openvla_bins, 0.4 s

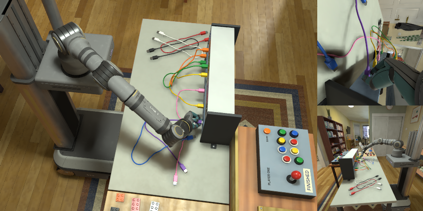R 173 73 1327, 75 27 60, -10 -85 51, 0, tips 22 37 101, 12 56 106, 6 38 53. Base. Camera 1262, 0 -52 -86

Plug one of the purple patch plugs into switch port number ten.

119 126 130 129 134 145 0 131 117 132 125 151 136 128 128 128 128 128 128
